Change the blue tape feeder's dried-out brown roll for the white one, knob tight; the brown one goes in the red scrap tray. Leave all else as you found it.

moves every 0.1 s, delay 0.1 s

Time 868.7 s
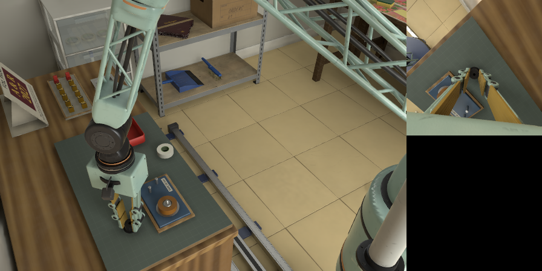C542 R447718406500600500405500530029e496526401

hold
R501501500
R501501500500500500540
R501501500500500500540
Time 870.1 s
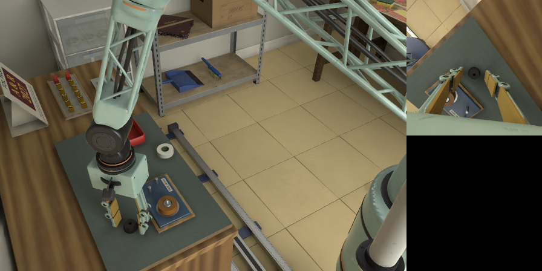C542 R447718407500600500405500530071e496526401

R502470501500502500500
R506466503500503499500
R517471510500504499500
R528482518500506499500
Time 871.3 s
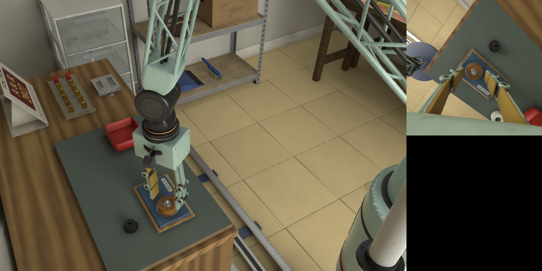C542 R473710421499600499412500547071e509513413

hold
R500502500500500500500
hold
hold
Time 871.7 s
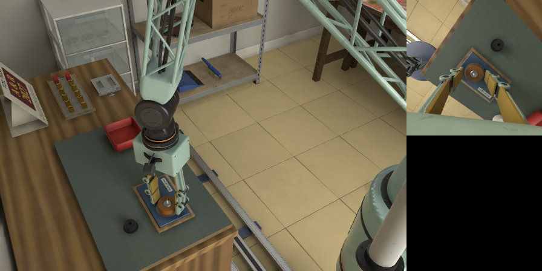C542 R473714421500600500412500547071e506516413

R499501500500500500460
R500500500500500500460
R500500500500500500460
R500500500500500500460
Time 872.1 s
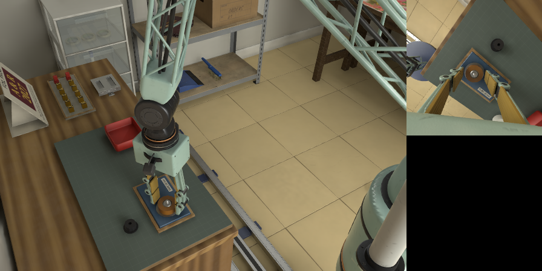C542 R473714421500600500412500547069e506516413

R500500500500500500460
R500500500500500500490
R500500500500500500490
R500500500500500500490
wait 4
R500494500
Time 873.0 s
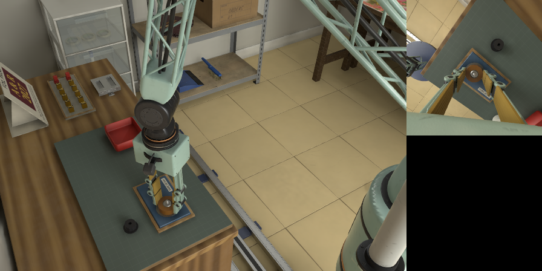C542 R473714421500600500412500547055e507516413

R500486500
R500479500500501500500
R499475501500503500500
R496472507500505499500
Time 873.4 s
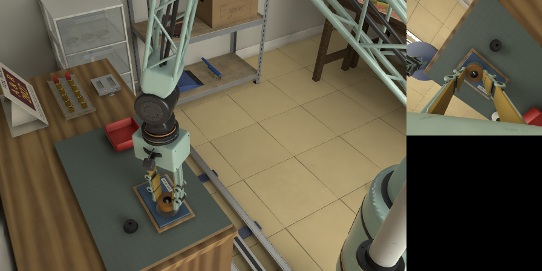C542 R473708421500600500412500548055e510512412

R492473515500505499500
R485484527499506499500
R478495538500508500500
R474501545500508500500
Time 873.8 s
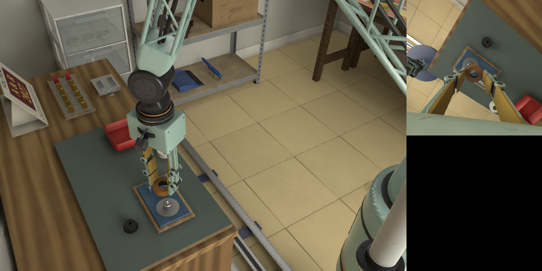C542 R469698428500600500416500554055e517506415

R474501547501508500500
R474501547502508501500
R474502547502508502500
R475502547502509501500
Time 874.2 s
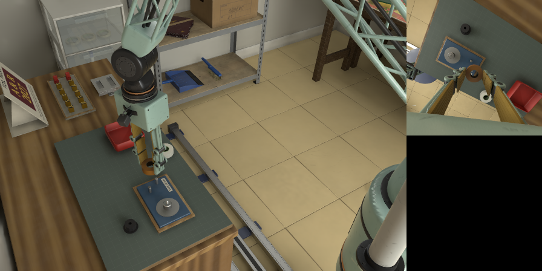C542 R458698448501600498423502564055e515512427

R474501547502509501500
R473501547502508502500
R474502547502508502500
R474502547502508502500
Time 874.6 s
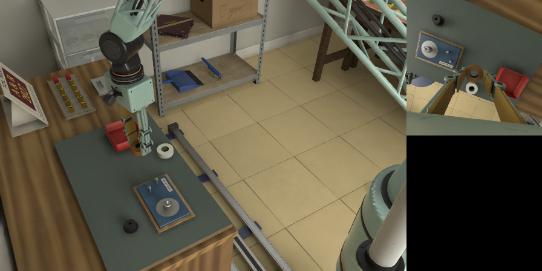C542 R448698468501600498432502574055e512520439

R474502546502508501500
R474502547502508501500
R474503545502508502500
R478508539502508502500
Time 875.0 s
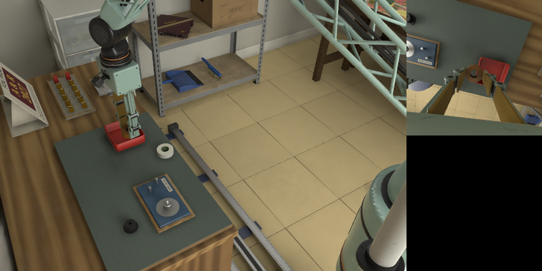C542 R437699489502600498442503581055e508531450

R483513531502506502500
R489516518502503502500
R496513507
R499508501
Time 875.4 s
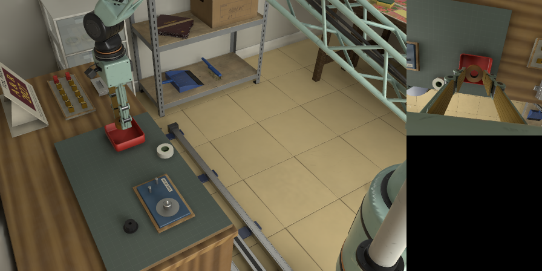C542 R429703502501600498450502586055e505542457

hold
hold
hold
R501509498
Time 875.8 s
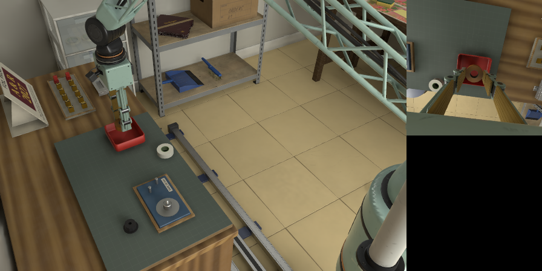C542 R429705503500600500449500586055e505542457

R501518497
R500524497
R500522499
R500517500
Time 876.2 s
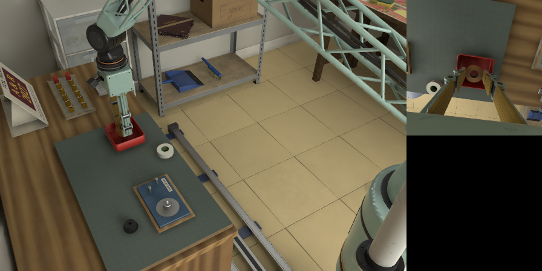C542 R429712502500600499449501586055e503546458

R500510500
R500504500
R500502500
hold
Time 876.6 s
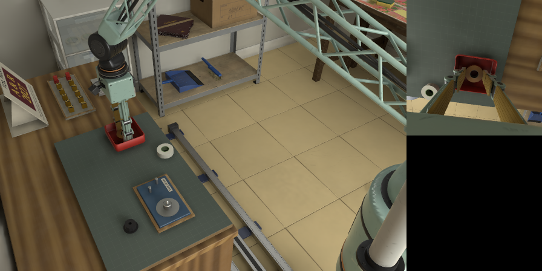C542 R429717502500600500449500586055e501549459

hold
R500501500500501500510
R500501500500501500506
hold
hold
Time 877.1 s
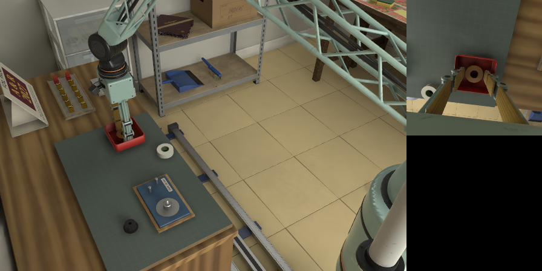C542 R429717502500600500450500587065e501549459

hold
hold
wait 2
R500492500
R501483500500499500500
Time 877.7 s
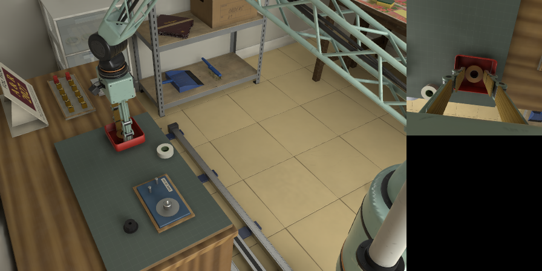C542 R429717502500600500450500587061e501549459

R502473499500498500500
R505469497500497500500
R516476491500495499500
R528488484500493499500
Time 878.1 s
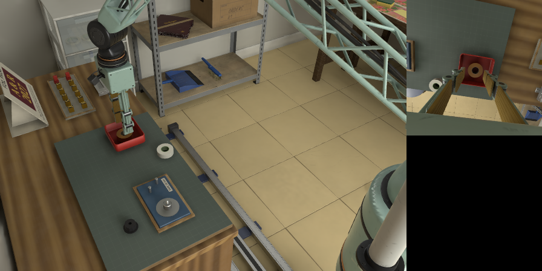C542 R431705501499600500447499585061e505541457

R537498479500492499500
R543500476499491499500
R544501475499490499500
R543502476499491498500
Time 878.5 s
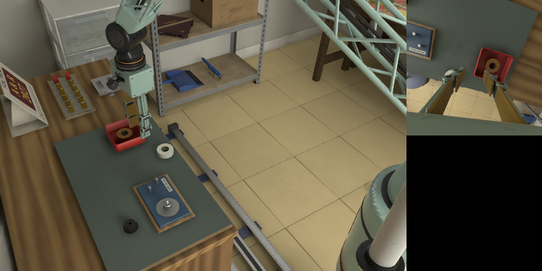C542 R448704491499600501436499577061e512529453

R537504480499493498500
R528506485499494498500
R518509490499496498500
R509509495499497498500
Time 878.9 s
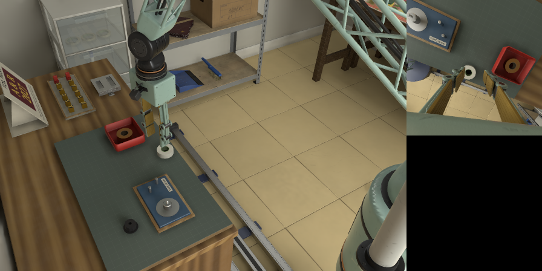C542 R462706483499600501428498570061e517521450

R504508498
R501506499
R500504500
R500503500
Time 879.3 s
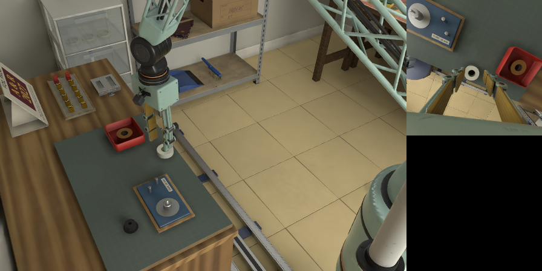C542 R463709482500600500427500568061e516523450

hold
hold
hold
R506505501500500500511
R510511501
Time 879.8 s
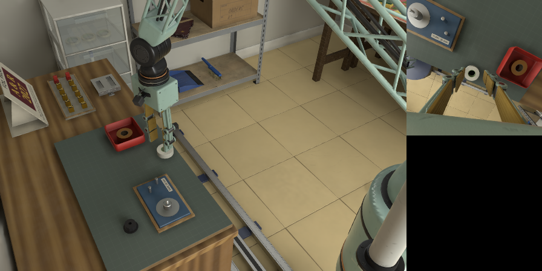C542 R464710482500600500427500569061e515524450

R508516501
R504518501
R502516500
R501512500
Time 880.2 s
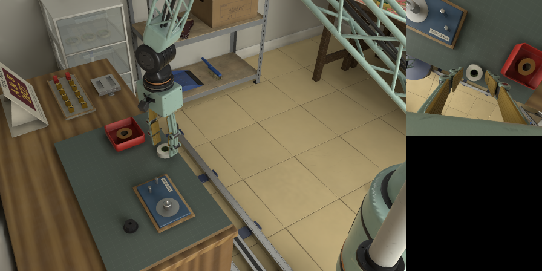C542 R467716482500600500427500569072e514527453

hold
hold
hold
hold
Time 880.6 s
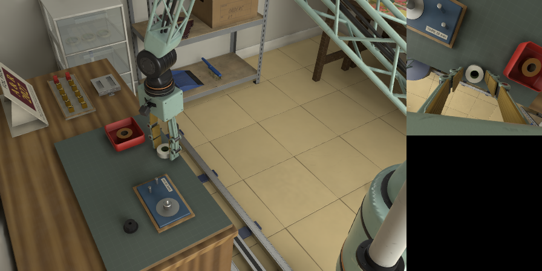C542 R467719482500600500427500569072e512529454

R500501500500500500460
R500500500500500500460
R500500500500500500460
R500500500500500500460
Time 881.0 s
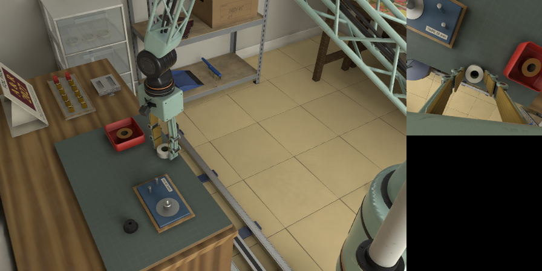C542 R467719482500600500427500569057e512529454

R500500500500500500490
R500500500500500500490
R500500500500500500490
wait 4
R500492500
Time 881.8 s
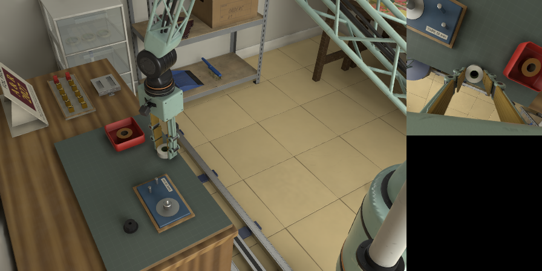C542 R467719482500600500427500569054e512529454

R500483500
R500471499500499500500
R500466496500498500500
R502469484499497499500
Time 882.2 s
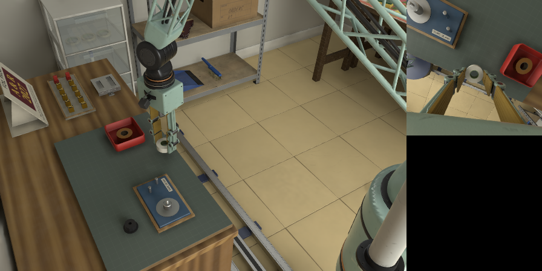C542 R467710482499600501426499568054e516524452

R503478472499497499500
R504490460500497499500
R505496452500496499500
R506500449499496499500
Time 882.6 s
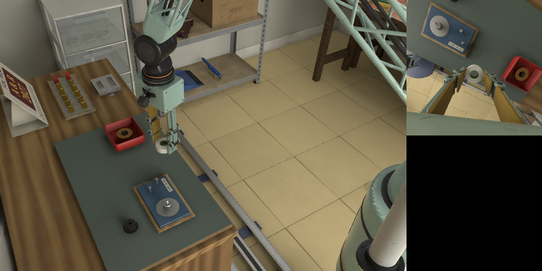C542 R468702468499600501423499564054e519514442

R507500449498497499500
R507499449498497500500
R506500449498496500500
R506500450498496499500
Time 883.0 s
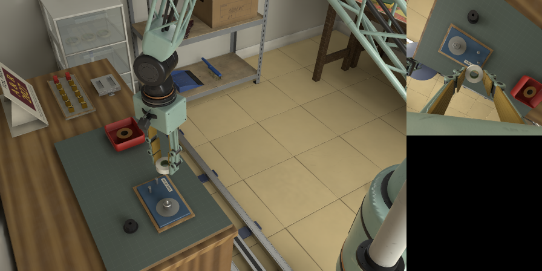C542 R470702446499600502420498560054e517510428

R505500452498497499500
R505501459498497499500
R504502468
R503505479498499500500
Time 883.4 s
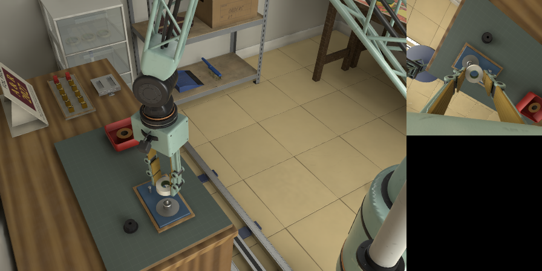C542 R472702426500600502417499556054e515508415

R502507488498499500500
R500507495
R500505498
R500503499
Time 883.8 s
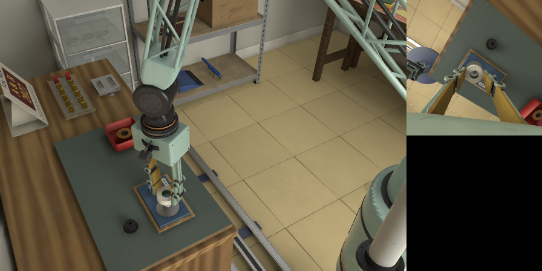C542 R473704421500600500417500555054e513509412

R500502500
hold
R500501500
hold
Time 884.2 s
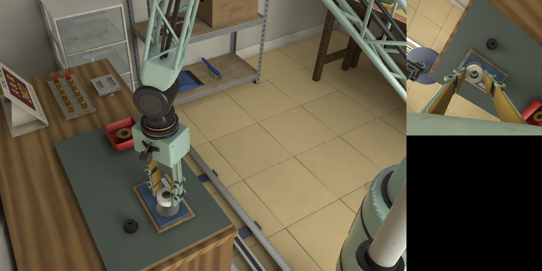C542 R473705421500600500417500555054e513510412

hold
hold
R500506500
R500513500
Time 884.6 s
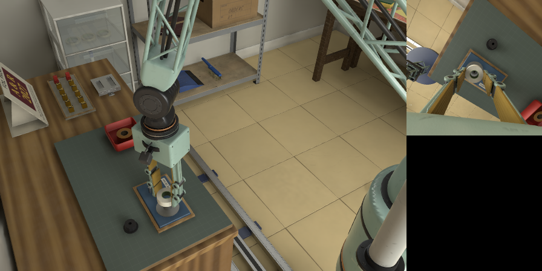C542 R473705421500600500417500555054e512510412

R500515501
R500512500
R500509500
R500509500
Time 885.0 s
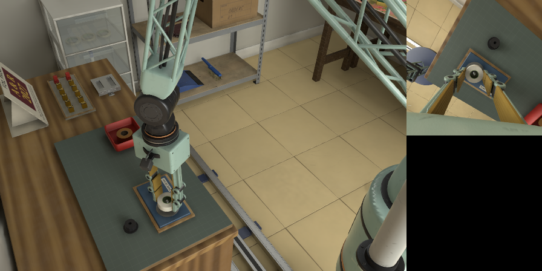C542 R473711421500600500417500555054e509514413

R500509500
R500508500
R500505500
hold
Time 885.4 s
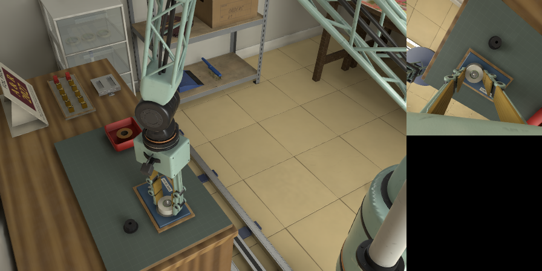C542 R473715421500600500417500555055e506517414

hold
R500501500500500500511
hold
hold
hold
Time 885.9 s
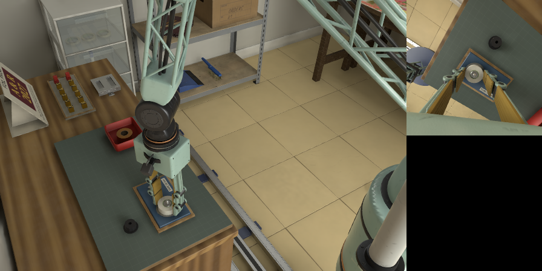C542 R473715421500600500417500555065e506517414

hold
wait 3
R500492500
R499483500
R497475498500498500500
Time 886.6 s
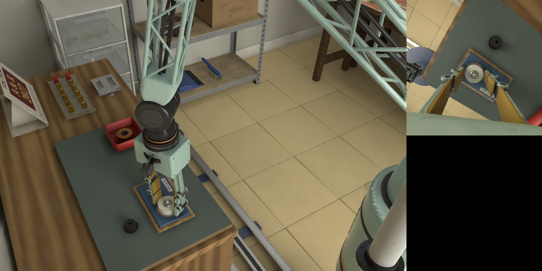C542 R473714421500600500417500555066e506516413

R492474495500496499500
R480482488500493499500
R469493482500490500500
R462501477500489500500
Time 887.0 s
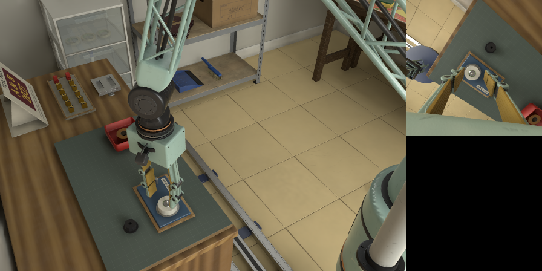C542 R469704419500600500413500550066e512510409

R461502475500489500500
R466505478500490500500
R473508484500492501500
R484509491499495502500
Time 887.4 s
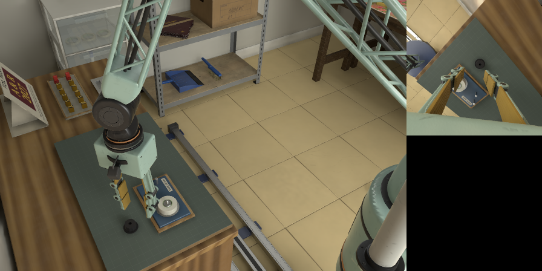C542 R452705409502600501406501535066e505515401

R492510495499497502500
R496508498
R499505499
R500503500
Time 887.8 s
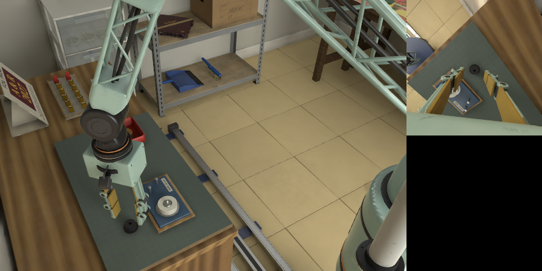C542 R447708407501600500405501530066e501519400

R500502500
R500502500
hold
hold
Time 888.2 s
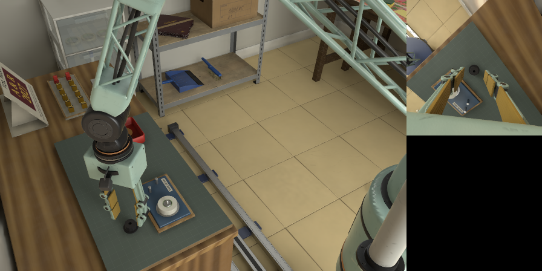C542 R447709407500600500405500530066e501520400

hold
R500506500500500500482
R500512500
R500516500
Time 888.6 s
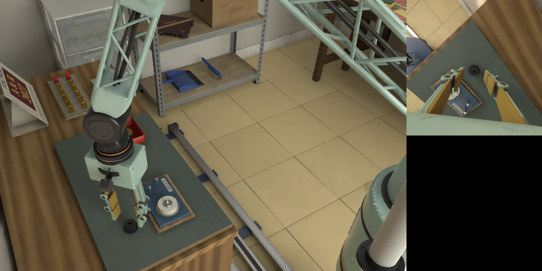C542 R448711407500600500405500530066e500521400

R500515500
R500513500
R500509500
R501503500
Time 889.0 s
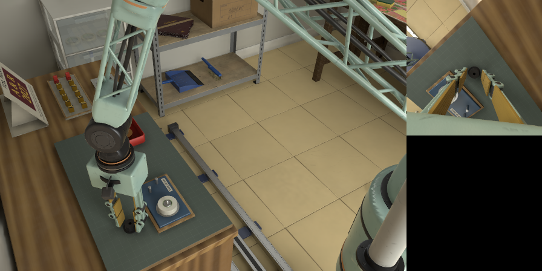C542 R447718407500600500405500530048e497525401

R500501500
hold
R500500500
R500500500500500500460
R500500500500500500460
R500500500500500500460
